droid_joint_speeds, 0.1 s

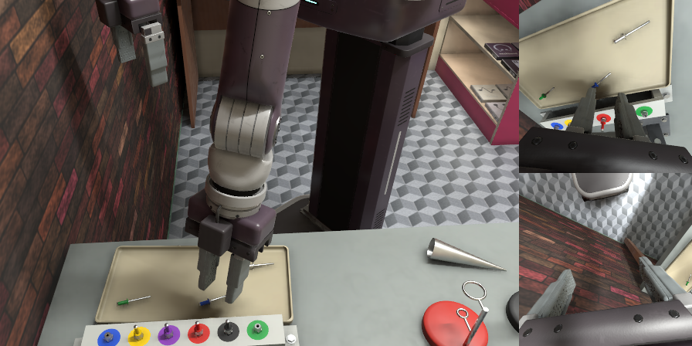R joints -23 21 34 92 0 33 23, 412 -38 197, 0 0 -100, 0 100 0, 94. L joints 14 58 12 95 26 0 -17, 508 300 53, 26 7 -96, -38 93 -4, 30. Torso joints 773. Camera 698 606 542, -49 -59 -65, -77 64 0

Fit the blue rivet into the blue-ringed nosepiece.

[0.00, -0.02, 0.01, 0.02, 0.00, -0.01, 0.00, 0.00, -0.06, 0.24, -0.16, -0.42, -0.29, 0.91, -0.75, 0.68, 0.000]
